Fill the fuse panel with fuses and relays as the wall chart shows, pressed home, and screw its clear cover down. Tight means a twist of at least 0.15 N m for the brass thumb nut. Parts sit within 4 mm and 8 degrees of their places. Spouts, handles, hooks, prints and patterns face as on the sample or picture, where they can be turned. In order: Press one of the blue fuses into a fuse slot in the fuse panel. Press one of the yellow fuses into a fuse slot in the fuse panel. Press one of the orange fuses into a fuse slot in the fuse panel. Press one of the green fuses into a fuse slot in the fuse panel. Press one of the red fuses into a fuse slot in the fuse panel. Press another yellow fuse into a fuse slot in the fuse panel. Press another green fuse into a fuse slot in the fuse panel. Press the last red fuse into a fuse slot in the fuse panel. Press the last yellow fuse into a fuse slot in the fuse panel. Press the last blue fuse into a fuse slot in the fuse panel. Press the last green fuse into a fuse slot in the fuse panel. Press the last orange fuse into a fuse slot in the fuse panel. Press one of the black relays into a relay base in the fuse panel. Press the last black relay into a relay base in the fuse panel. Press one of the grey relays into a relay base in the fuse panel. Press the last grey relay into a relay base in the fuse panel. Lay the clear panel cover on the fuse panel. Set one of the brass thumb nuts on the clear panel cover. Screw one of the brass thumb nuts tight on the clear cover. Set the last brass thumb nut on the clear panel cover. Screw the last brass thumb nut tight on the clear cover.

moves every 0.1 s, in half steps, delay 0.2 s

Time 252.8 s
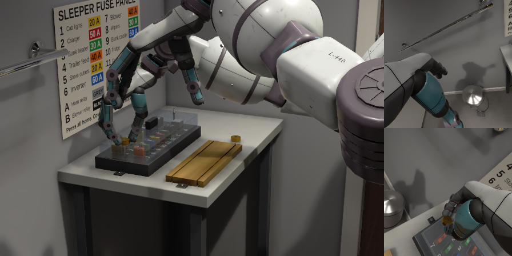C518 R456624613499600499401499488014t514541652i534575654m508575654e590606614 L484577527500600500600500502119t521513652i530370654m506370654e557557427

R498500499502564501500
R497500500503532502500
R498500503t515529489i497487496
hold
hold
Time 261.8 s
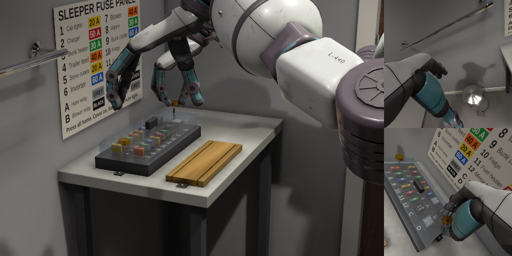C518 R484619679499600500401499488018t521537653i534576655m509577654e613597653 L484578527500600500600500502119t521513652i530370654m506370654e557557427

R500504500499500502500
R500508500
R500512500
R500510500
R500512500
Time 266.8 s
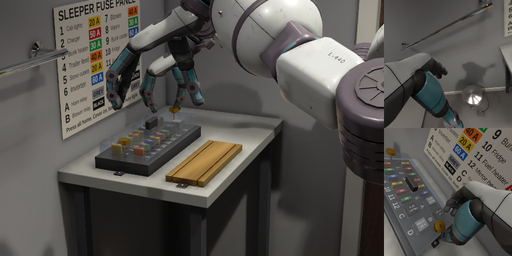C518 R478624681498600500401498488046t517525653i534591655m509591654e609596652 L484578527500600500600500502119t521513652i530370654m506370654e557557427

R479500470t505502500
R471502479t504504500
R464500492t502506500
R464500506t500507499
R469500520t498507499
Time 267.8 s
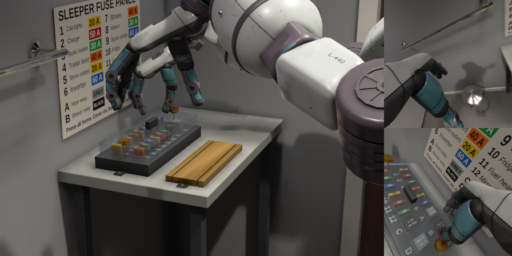C518 R470624677499600499401499488041t525529653i534591655m509591654e601594649 L483578527500600500600500502119t521513652i530370654m506370654e557557427

R535502510t497492501
R538502495t499492501
R532500483t501493501
R523500475t504495501
R511500478501500498500t505497501
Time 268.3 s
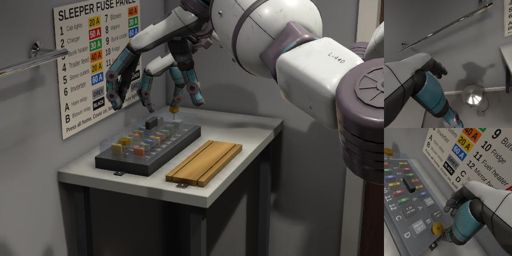C518 R477624682498600500401498488044t517526653i534591655m509591654e607595652 L484578527500600500600500502119t521513652i530370654m506370654e557557427

Rt505499500
Rt504501500
Rt503503500
Rt502504500
R497500493t501505500
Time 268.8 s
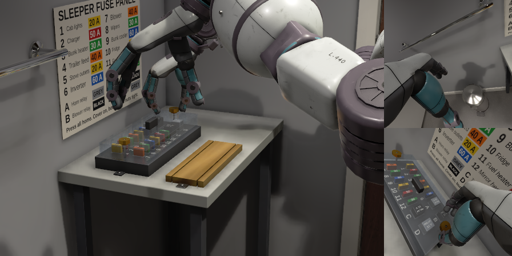C518 R480624678499600500401499488051t522520654i534591655m509591654e610597652 L484578527500600500600500502119t521513652i530370654m506370654e557557427

R495500479t501505500
R487500471t500506499
R475500473
R466500486t500507499
R463500500t499507499
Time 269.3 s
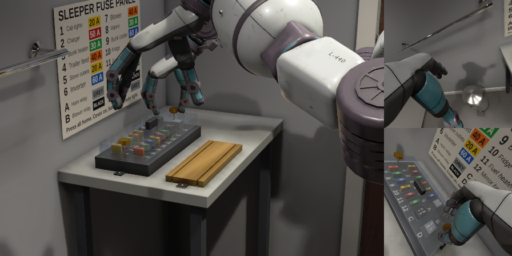C518 R479624675499600500401499488049t522521654i534591655m509591654e610598650 L484578527500600500600500502119t521513652i530370654m506370654e557557427

R466502513t498506499
R474500526t496504500
R486500534
R500500537t496499500
R513500534t498497500
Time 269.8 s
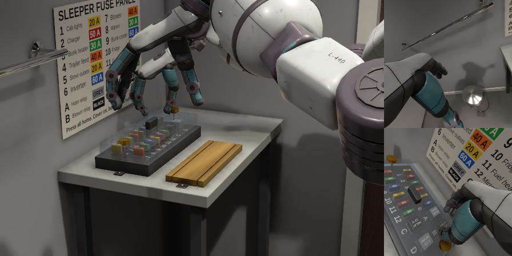C518 R471624675499600500401499488041t524529653i534591655m509591654e603595649 L483578527500600500600500502119t521513652i530370654m506370654e557557427

R525500527t498495500
R531500515t498493501e525512503
R536502501t499493501
R532502486t501493501
R526500474t503494501
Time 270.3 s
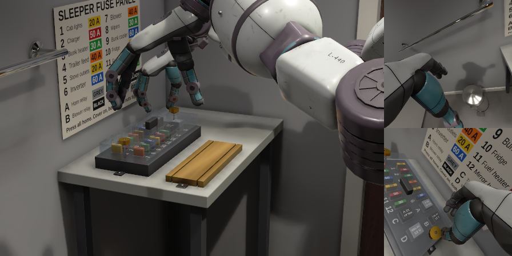C518 R474624682499600500401499488041t519529652i534591655m509591654e605594652 L483578527500600500600500502119t521513652i530370654m506370654e557557427

R525500476t504504500i500495499m500497500
R531502488t504502500i500494500m500496500
R528502498m500496500
R518502503t501505500i500499500m500499500
Rt501515497i499495498m500495498
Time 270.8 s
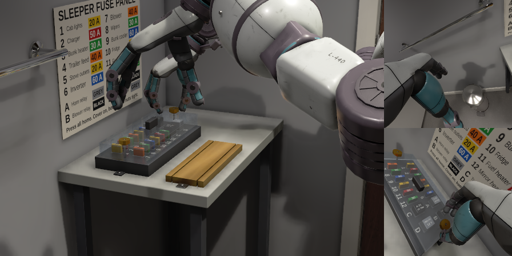C518 R482624678499600500401499488041t520526653i534587654m509588654e612598652 L484578527500600500600500502119t521513652i530370654m506370654e557557427

Rt502526494i499489497m500490497
Rt503528492i498487497m499487496
Ri499490498m499490497
Rt502521493i499489497m500492498
Rt502522493i499488497m500492498
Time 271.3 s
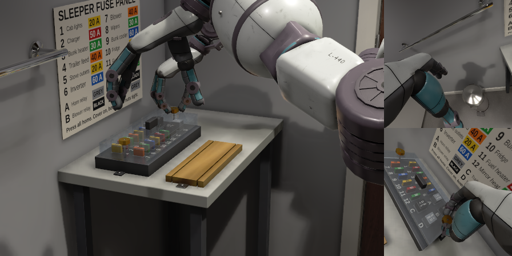C518 R484625679499600500401499488018t522541651i533579653m509579652e615599652 L484578527500600500600500502119t521513652i530370654m506370654e557557427

Ri498487497m500491498
Rt502524491m500491497
R498502499500516500500t502524491i498487496m500491497
R498502499500544500500
R498502499500568500500
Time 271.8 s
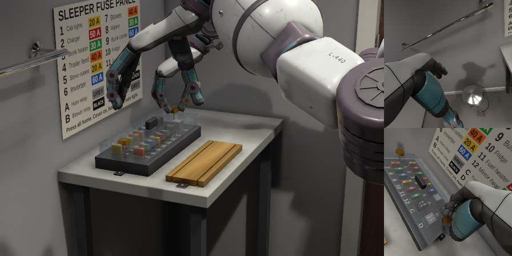C518 R484624679499600500401499488016t522541651i533578654m509577653e614599652 L484578527500600500600500502119t521513652i530370654m506370654e557557427

R497502500500578500500e492540433
R497502500502580501500
R496502502502580501500
R496500502503564500500t505524491m499490496
R498500503503534500500
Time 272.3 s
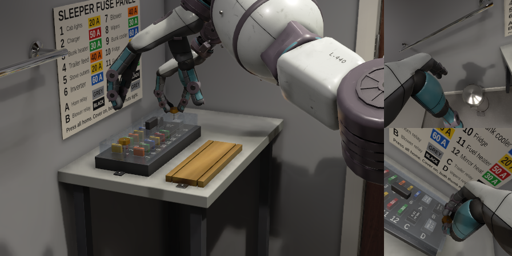C518 R484624678499600499408499540015t520541651i534577654m509577653e614606640 L484578527500600500600500502119t521513652i530370654m506370654e557557427

hold
Rt507525491
hold
R499502504500508500500
R498502503500544500500
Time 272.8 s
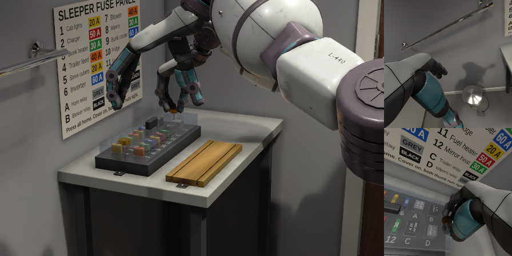C518 R484624678499600500423499564015t519541651i534576654m508577653e610609632 L484578527500600500600500502119t521513652i530370654m506370654e557557427

R497502505500576500500
R498500503503564500500
R498500503503530500500t508525491
hold
hold
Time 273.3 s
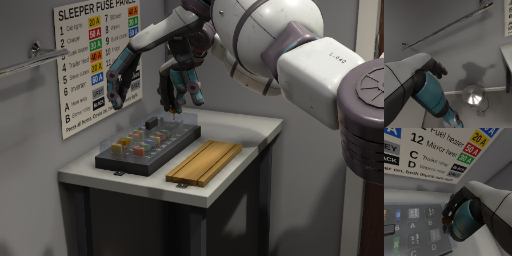C518 R484624678498600499450500587015t518541651i534576654m508576653e603609623 L484578526500600500600500502119t521513652i530370654m506370654e557557427

hold
R500502507501544498500t510525491i497488496
R500502507501580498500
R499500504501570498500
R499500504503532500500
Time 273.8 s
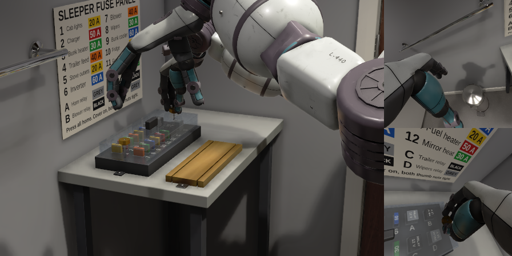C518 R484624678498600499460500592015t519541652i534576654m508575653e600609621 L484578527500600500600500502119t521513652i530370654m506370654e557557427

hold
Rt513525491
hold
R503502507501526498500
R503502507500570500500e437466475
